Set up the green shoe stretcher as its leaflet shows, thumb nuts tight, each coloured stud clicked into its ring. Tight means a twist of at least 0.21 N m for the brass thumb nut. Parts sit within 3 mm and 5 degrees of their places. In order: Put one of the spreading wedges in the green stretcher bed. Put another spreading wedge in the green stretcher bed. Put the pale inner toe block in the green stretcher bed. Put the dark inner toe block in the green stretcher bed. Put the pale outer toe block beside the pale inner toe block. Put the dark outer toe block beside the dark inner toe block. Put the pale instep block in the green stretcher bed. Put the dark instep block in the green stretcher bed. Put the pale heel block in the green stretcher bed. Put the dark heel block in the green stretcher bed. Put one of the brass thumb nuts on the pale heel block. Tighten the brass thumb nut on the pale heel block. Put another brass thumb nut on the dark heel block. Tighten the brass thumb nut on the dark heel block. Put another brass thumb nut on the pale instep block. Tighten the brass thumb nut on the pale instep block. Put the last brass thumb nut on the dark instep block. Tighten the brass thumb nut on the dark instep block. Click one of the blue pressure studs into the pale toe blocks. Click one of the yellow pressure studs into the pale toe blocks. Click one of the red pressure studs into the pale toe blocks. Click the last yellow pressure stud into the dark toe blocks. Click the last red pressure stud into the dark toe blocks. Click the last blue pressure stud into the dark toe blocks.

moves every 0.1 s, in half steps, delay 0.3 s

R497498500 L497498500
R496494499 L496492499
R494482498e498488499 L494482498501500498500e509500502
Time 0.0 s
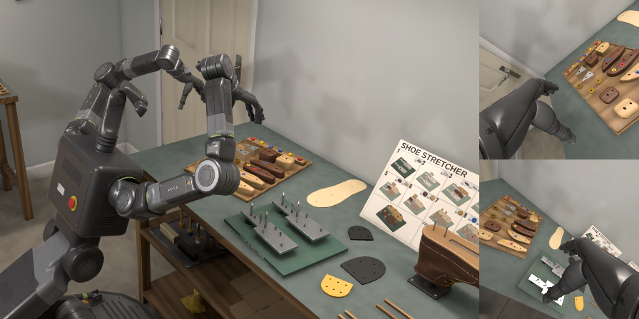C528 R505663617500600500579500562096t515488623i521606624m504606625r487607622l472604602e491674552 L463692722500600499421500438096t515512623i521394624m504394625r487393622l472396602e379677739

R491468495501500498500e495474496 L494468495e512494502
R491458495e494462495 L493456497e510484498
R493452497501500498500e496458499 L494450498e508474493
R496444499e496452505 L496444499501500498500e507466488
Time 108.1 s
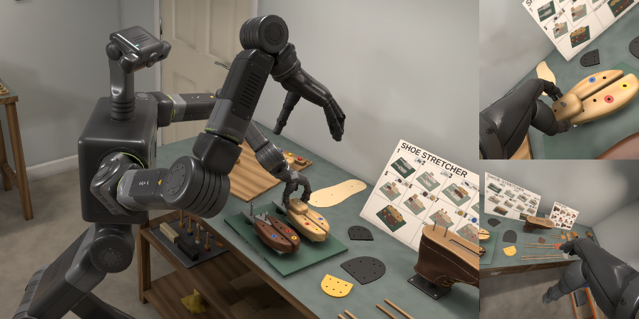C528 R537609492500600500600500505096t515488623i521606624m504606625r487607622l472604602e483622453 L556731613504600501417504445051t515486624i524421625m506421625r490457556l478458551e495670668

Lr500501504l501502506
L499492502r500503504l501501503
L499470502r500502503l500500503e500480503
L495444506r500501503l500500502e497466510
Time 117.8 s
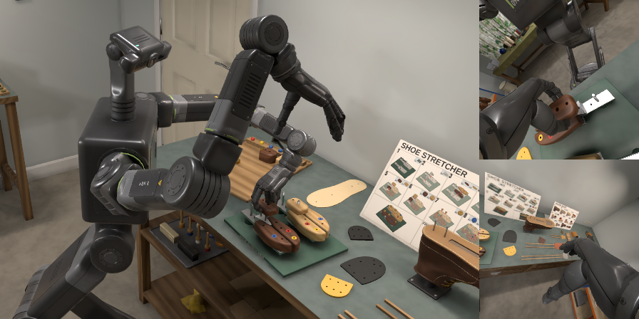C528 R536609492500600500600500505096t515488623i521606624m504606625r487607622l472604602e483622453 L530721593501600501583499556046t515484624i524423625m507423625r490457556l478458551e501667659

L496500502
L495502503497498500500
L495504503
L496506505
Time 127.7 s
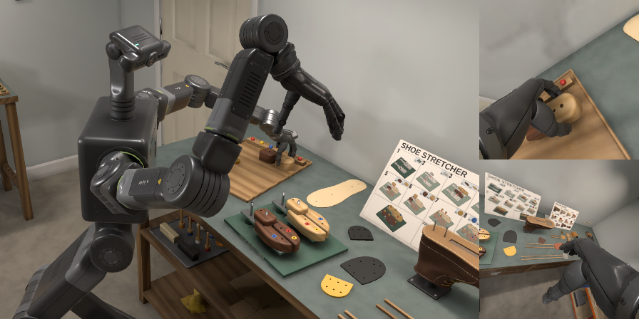C528 R536609493500600500600500505096t515488623i521606624m504606625r487607622l472604602e483622453 L556744713500600500435500424065t514493624i524414626m507413625r490459566l479461559e465669693

hold
hold
L497496500
hold
L498496499
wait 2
L498496499t501495500i500505500m500505500
hold
Lm500505500
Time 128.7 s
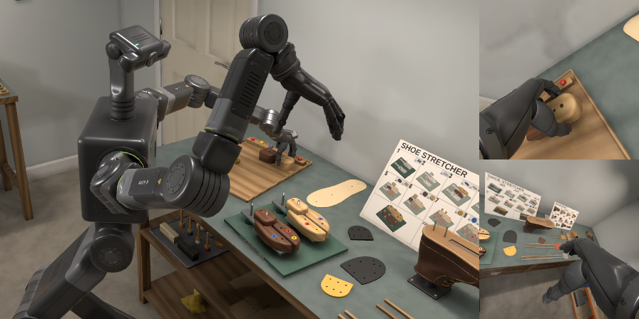C528 R536609493500600500600500505096t515488623i521606624m504606625r487607622l472604602e483622453 L556744713500600500435500424065t514493624i524414626m507413625r490459566l479461559e465669693

Lt500496500i500505500m500505500
Lt500501500i499500500m500505500
Lt500496500i499502500m499502500
Lt501485498i499506499m499505498r500500498l500500498
Lt501474496i499511499m499509498r500500497l501500497
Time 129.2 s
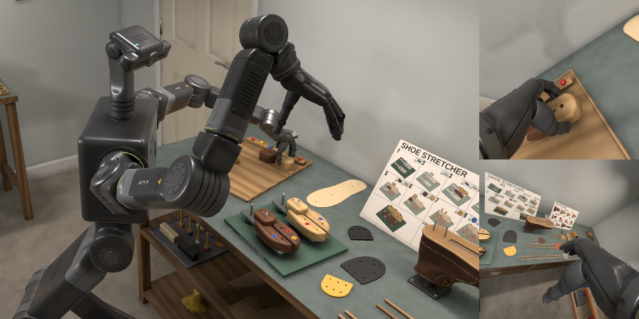C528 R536609493500600500600500505096t515488623i521606624m504606625r487607622l472604602e483622453 L556744713500600500435500424055t515489624i524419626m507419625r490459566l479461559e465668693

L498482499t502473495i499512498m500511497
L497454497t502473495i499515498m500514497r500500497l501499497
L498420493498506499500r500500497
L497394485498516499500l500500498e472460516
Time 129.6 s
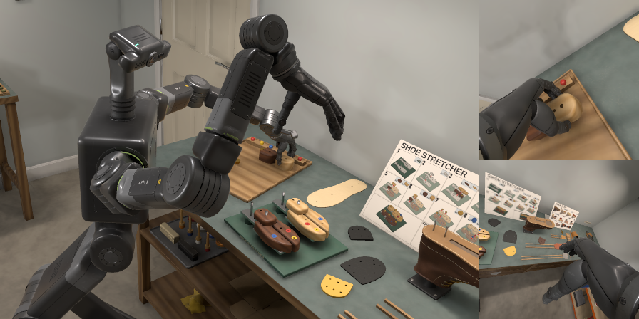C528 R536609493500600500600500505096t515488623i521606624m504606625r487607622l472604602e483622453 L556744713500600500435500424053t515487624i523419625m506419625r490459564l479461557e465668693

L495384471500532500500r500500497l500500498
L494390454500550500500
L492414440500562500500r500500497l500499498
L493440435500570500500
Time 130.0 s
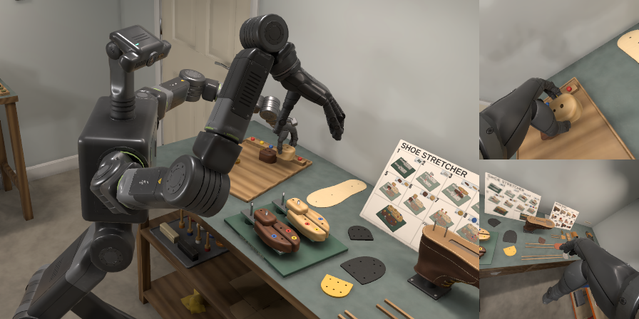C528 R536609493500600500600500505096t515488623i521606624m504606625r487607622l472604602e483622452 L556725711501600500427500431052t515487624i524420625m506420625r490459560l479460554e459662696

L494466434500572500500
L493484435500574500500r499499498l500499499
L493494432500574500500
L492496434500574500500
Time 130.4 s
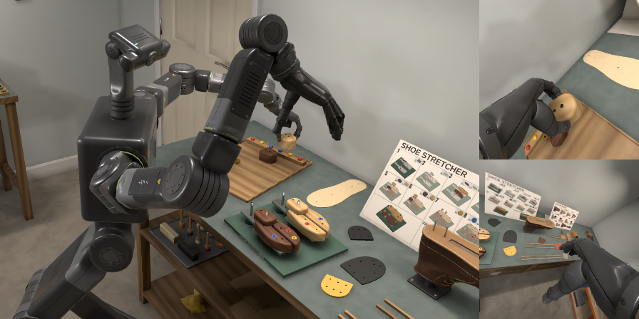C528 R536609492500600500600500505096t515488623i521606624m504606625r487607622l472604602e483622452 L555713700500600500407500464052t515487624i524420625m506420625r491459558l479459552e454659698

L493496432499574502500
L493498432499574502500t501473495r500498499
L494498434500574500500e528500491
L494498434500574500500
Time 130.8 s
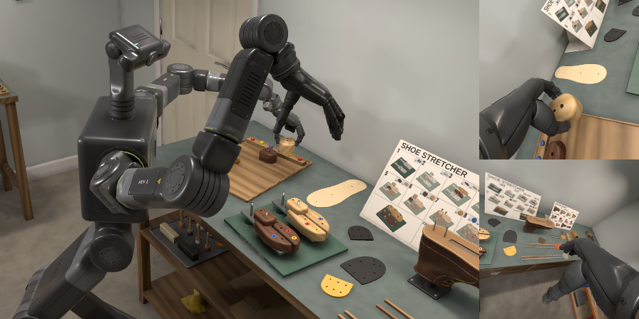C528 R536609493500600500600500505096t515488623i521606624m504606625r487607622l472604602e483622452 L553712687500600500401500514052t515487624i524420625m506420625r490459556l478459551e452660698

L493496435500572500500
L493498432500574500500
L492498434500574500500
L492498434500574500500
